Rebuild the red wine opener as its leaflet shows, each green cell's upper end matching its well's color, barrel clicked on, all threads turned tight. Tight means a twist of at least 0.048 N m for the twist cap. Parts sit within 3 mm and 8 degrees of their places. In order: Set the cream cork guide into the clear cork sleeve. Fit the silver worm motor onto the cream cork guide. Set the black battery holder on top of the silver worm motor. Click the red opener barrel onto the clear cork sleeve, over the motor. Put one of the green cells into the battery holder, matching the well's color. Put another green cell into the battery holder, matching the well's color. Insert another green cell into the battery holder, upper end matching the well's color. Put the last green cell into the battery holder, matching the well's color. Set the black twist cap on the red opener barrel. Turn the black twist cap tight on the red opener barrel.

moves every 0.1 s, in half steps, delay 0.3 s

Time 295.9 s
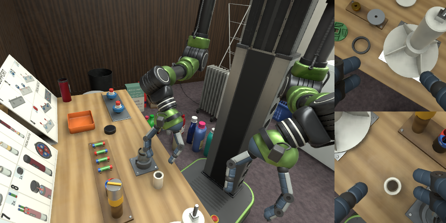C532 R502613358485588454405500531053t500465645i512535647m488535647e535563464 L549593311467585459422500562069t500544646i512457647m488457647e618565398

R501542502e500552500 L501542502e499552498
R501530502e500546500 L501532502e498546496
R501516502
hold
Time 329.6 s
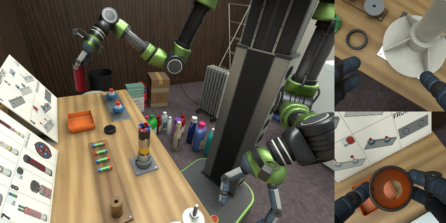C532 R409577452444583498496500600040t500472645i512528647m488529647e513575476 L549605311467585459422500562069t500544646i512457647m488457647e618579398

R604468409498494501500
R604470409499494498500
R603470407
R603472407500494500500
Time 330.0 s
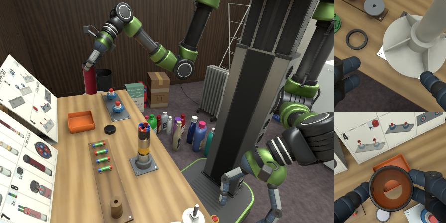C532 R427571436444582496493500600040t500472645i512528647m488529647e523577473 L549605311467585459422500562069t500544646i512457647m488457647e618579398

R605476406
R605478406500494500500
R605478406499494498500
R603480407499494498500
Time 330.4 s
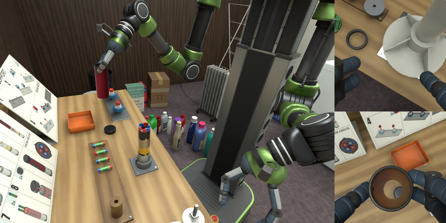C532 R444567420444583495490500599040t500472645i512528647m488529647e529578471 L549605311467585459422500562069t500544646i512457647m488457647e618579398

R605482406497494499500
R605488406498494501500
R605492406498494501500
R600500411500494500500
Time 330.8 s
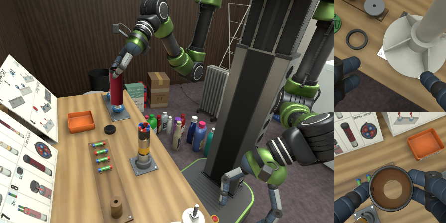C532 R462563403444583493487499599040t500472645i512528647m488529647e533579469 L549605311467585459422500562069t500544646i512457647m488457647e618579398

R593512419499494498500
R575522435
R549526459
R524522481
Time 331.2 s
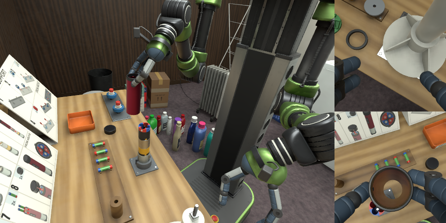C532 R480562387444582491484499599040t500472645i512528647m488529647e535578464 L549605311467585459422500562069t500544646i512457647m488457647e618579398

hold
hold
hold
hold
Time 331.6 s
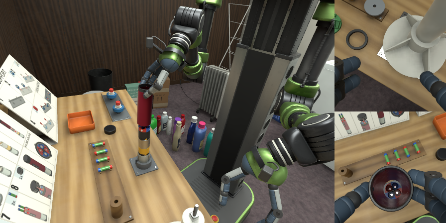C532 R488567380445583490483500598040t500472645i512528647m488529647e537578463 L549605311467585459422500562069t500544646i512457647m488457647e618579398

hold
hold
hold
R500498504
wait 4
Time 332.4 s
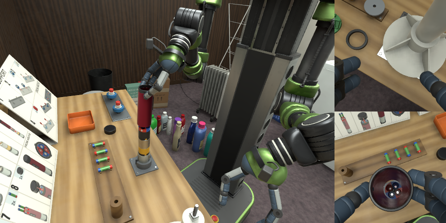C532 R488567380445583490482500598040t500472645i512528647m488529647e537578463 L549605311467585459422500562069t500544646i512457647m488457647e618579398

R499502503
R499504503502500499500
R498506501503500496500
R498508501
R500510500503500496500
R501510502
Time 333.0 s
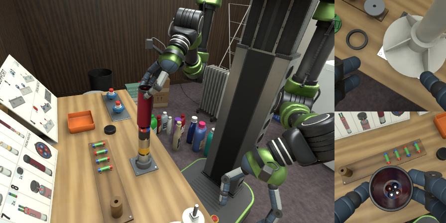C532 R488567380445583490482500598040t500472645i512528647m488529647e537578463 L549605311467585459422500562069t500544646i512457647m488457647e618579398

R501510502
R501510502
R501510502
R502510504
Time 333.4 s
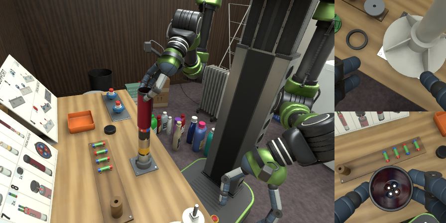C532 R488569380447584492482498598040t500472645i512528647m488529647e537578463 L549605311467585459422500562069t500544646i512457647m488457647e618579398

hold
R501506502
hold
hold
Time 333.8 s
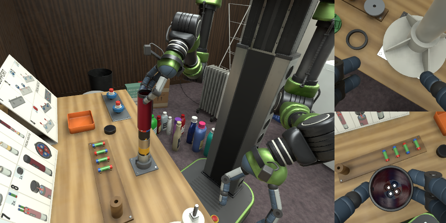C532 R488571380447584492482498598040t500472645i512528647m488529647e538578464 L549605311467585459422500562069t500544646i512457647m488457647e618579398

hold
R502520504t500517495i500485495m500484495
R502544504t500526491i500478492m500477493
R502570504t500527490i500477492m500476492
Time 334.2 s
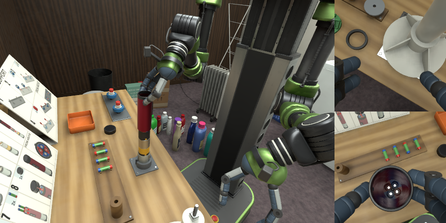C532 R488572380447584492482498598040t500472645i512528647m488529647e538578465 L549605311467585459422500562069t500544646i512457647m488457647e618579398

R501582502
R501588502
R501588502
R501580502
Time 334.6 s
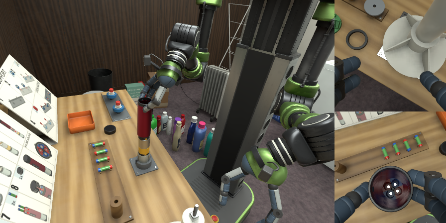C532 R488580380447584492482498598039t500472645i512527646m488528646e539579469 L549605311467585459422500562069t500544646i512457647m488457647e618579398

R499568503
R501546502
R501530502
R501520502
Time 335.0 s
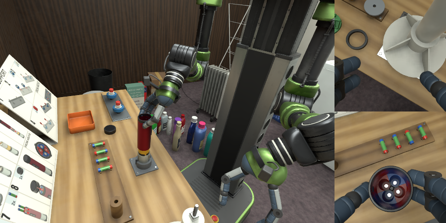C532 R488595379447584492483498598039t500472645i512527646m488528646e542579476 L549605311467585459422500562069t500544646i512457647m488457647e618579398

R501520502
R499522503
R499526503
R499526503
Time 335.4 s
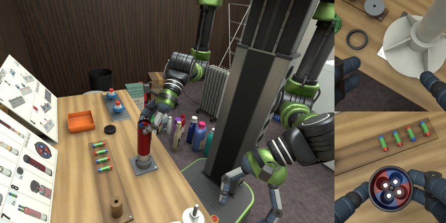C532 R488600379446584492482499598038t500472645i512527646m488528646e543579478 L549605311467585459422500562069t500544646i512457647m488457647e618579398

R500526504t500528489i500478493m500477493
R502526504
R500524504
R500512504
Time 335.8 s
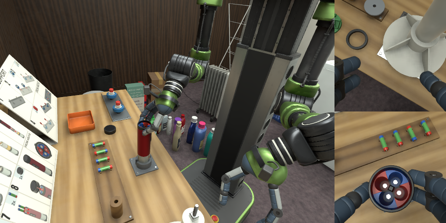C532 R488601379446584491482499598038t500473644i512528646m488529646e543579479 L549605311467585459422500563069t500544646i512457647m488457647e618579398

R500502504
R500500504
hold
hold
R502502504
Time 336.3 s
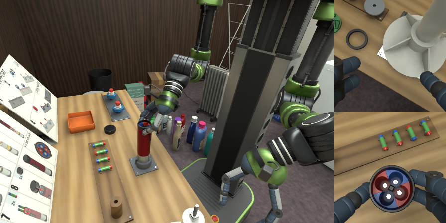C532 R488601379446584491482499598038t500473644i512528646m488529646e543579479 L549605311467585459422500562069t500544646i512457647m488457647e618579398

hold
Rt500523492i500482495m500481495
Rt500512498i500486498m500485498
Rt500498504i500508504m500507504
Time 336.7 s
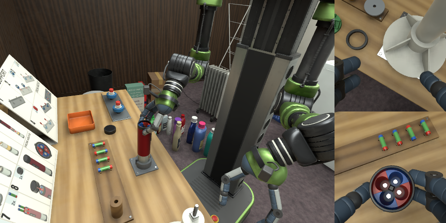C532 R488601380447584492482499598038t500473644i512528646m488529646e543580479 L549605311467585459422500562069t500544646i512457647m488457647e618580398

Rt500468505i500529504m500528504
Rt500458501i500534502m500537501
Rt500459497i500536497m500537497
Rm500522496
R501498502i500513496m500511497
hold
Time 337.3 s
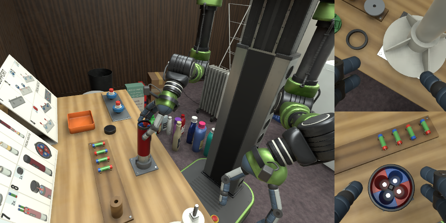C532 R488601380447584492482498598086t500448650i512551651m488552651e543579479 L549605311467585459422500562069t500544646i512457647m488457647e618579398

R501498502i500503499
R501492502
R501484502
R501468502501498502500
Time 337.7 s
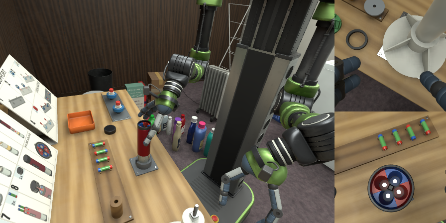C532 R488601380447584492482498598126t500426646i512573647m488573647e543579479 L549605311467585459422500562069t500544646i512457647m488457647e618579398

R499454503503496505500t500504500i500495500m500496500
R494444505512490514500t500512500i500487500m500488500
R486442507524482526500t500512500i500488500
R475448513536474536500t500511500i500489500m500490500
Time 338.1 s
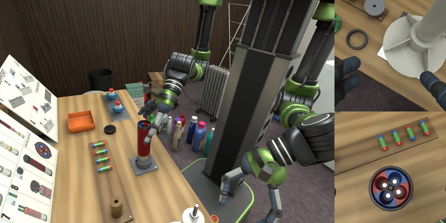C532 R488599380447584492482498598126t500425645i512574646m488574647e543579478 L549605311467585459422500562069t500544646i512457647m488457647e618579398

R466454517544468543500t500511500i500489500m500490500
R455464523549462544500t500511500i500488500m500489500
R448470526552460545500t500511500i500489500m500490500
R443480529552458541500t500511499i500489498m500490500
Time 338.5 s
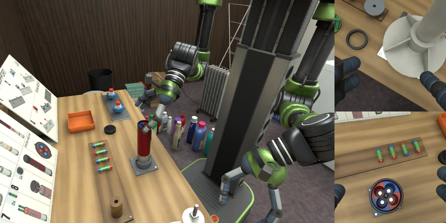C532 R485590381437577496474484595106t500438646i512561647m488561647e541579474 L549605311467585459422500562069t500544646i512457647m488457647e618579398

R442486532553456538500t500511494i500488493m500489496
R442494532556454535500t500511489i500488488m500489492
R440502533557454532500t500513485i500488486m500488486
R441510530557452529500t500512489i500489490m500489487
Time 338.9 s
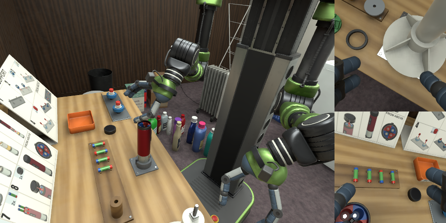C532 R476584385419559499463450578080t500451646i512547646m488549647e541579472 L549605311467585459422500562069t500544646i512457647m488457647e618579398

R441516530557450525500t500511493i500489495m500489491
R444524531558450522500t500510498i500490499m500489497
R446530530558450517500t500506500i500495500m500490499
R449538528559448515500t500505500i500495500m500495500
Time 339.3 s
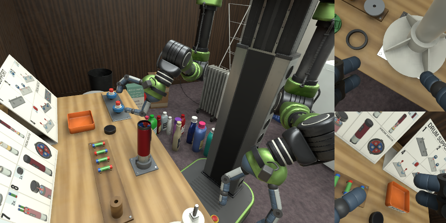C532 R466583390410543492458421545048t500467632i512531632m488533634e541579474 L549605311467585459422500562069t500544646i512457647m488457647e618579398

R452542524559448510500t500502499i500498499m500499499
R455548523557446507500t500506497i500494498m500497498
R459550521558446504500t500502499i500498499m500498499
R464554518558446500500t500505498i500497499m500495499
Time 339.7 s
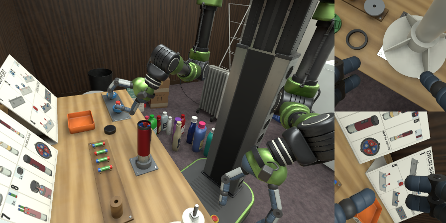C532 R456588394410538479461408502029t500476630i512523631m488522631e542579476 L549605311467585459422500562069t500544646i512457647m488457647e618579398

R468556516559446497500t500499502i500502501m500500501
R473560514559446492500
R476560514557446489500i500502501
R479560511557448484500
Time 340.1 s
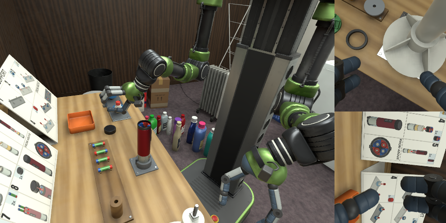C532 R448597397418545465471414459022t500480628i512519630m488520630e541579475 L549605311467585459422500562069t500544646i512457647m488457647e618579398

R480562510556448483500t500499500
R483562506556448478500
R485564505554448475500
R487564505553448471500
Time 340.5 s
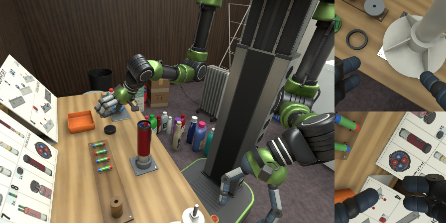C532 R444608399433562459485435425024t500479630i512520630m488520630e536579471 L549605311467585459422500562069t500544646i512457647m488457647e618579398

R487564502552448469500
R489564501552450465500
R491564500551450463500
R493562499548454462500
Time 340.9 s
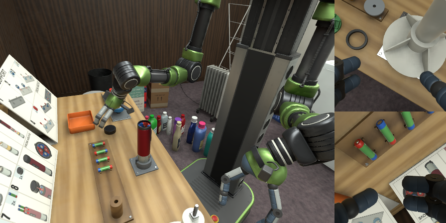C532 R441620400456583466505464407025t500478630i512521631m488521630e528577463 L549605311467585459422500562069t500544646i512457647m488457647e618579398

R495558498542458463500
R497546499534466469500
R500532500523476479500
R501516502512488489500
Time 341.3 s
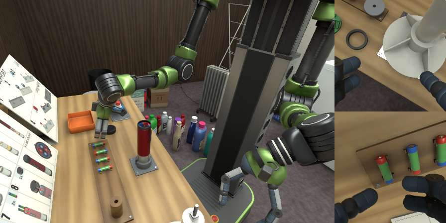C532 R440632401483597484529489405025t500478630i512521631m488521630e517572453 L549605311467585459422500562069t500544646i512457647m488457647e618579398

hold
hold
hold
hold
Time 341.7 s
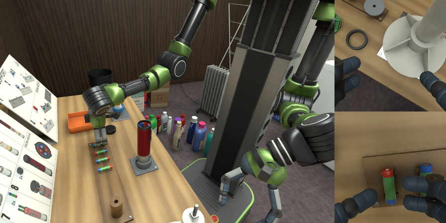C532 R440639401500600499543499410025t500478630i512521631m488521630e509567445 L549605311467585459422500562069t500544646i512457647m488457647e618579398

R500506500t500502499i500499500m500499500
R501516502500498500500t500504498i500497499m500497499
R502530504t500502500i500499500m500499500
R503538505t500504498i500497499m500497499
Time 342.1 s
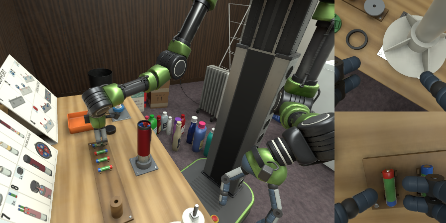C532 R440639401500600500543500410025t500478630i512521631m488521630e509567444 L549605311467585459422500562069t500544646i512457647m488457647e618579398

R502532504t500500501i500499500m500499500
R501522502t500503499i500497499m500497499
R503514501t500503501i500496501m500496501
Rt500504501
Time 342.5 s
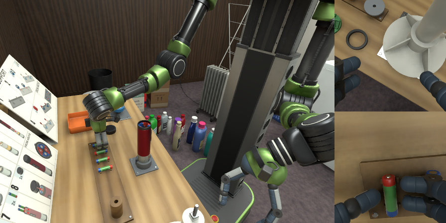C532 R440644401500600500544500410019t500482628i512518630m488518630e508566444 L549605311467585459422500562069t500544646i512457647m488457647e618579398

Rt500504501i500498502m500497501
Rt500499500i500498502m500501501
Rt500499500i500501502m500502501
Rt500503498m500499500
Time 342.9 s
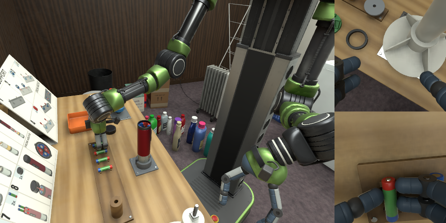C532 R440645401500600499544499410011t500485629i512513628m488513630e507566443 L549605311467585459422500562069t500544646i512457647m488457647e618579398

Rt500508496i500499500m500497499
Rt500510495i500497500m500495498
R502506504t500508496
R502504504
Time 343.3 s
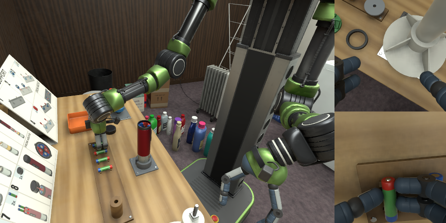C532 R440645401500600499544499410010t500485629i512513628m488512629e507566443 L549605311467585459422500562069t500544646i512457647m488457647e618579398

R502502504t500506497
R504500503
R504494503i500495499
R504490503
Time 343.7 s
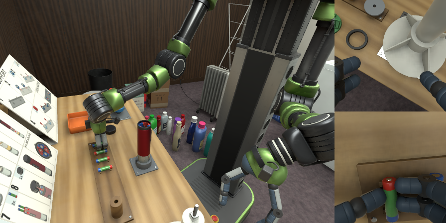C532 R440645401500600499544499410008t500487628i512513628m488512630e507566443 L549605311467585459422500562069t500544646i512457647m488457647e618579398

R502482504497502499500
R502476504490506498500
R503468505474518493500
R503460505458530488500m500494497
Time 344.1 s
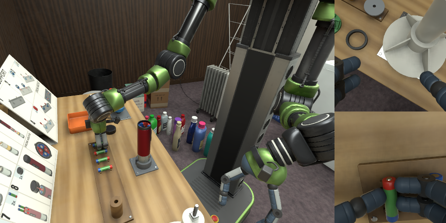C532 R440644401500600499544499410008t500487628i512513629m488512630e508566444 L549605311467585459422500562069t500544646i512457647m488457647e618579398

R501454506444540482500
R503452505435544477500
R507446505433548474500
R513438503434550471500
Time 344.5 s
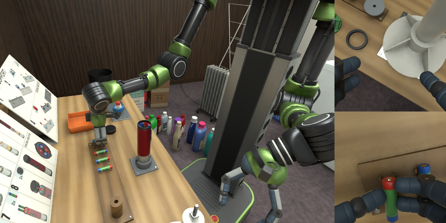C532 R440639401504598483533483407008t500487628i512513629m488512630e509569448 L549605311467585459422500563069t500544646i512457647m488457647e618579398

R519430497438552466500
R525424492439552464500
R534420487442550460500t500506498i500495497
R541416484444550457500
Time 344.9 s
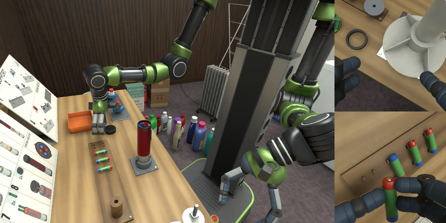C532 R442629401507583445501445417008t500487628i512513629m488512630e512573459 L549605311467585459422500563069t500544646i512457647m488457647e618579398

R549414477446548451500
R556412474447548448500
R565414469449544443500
R573414463450542440500
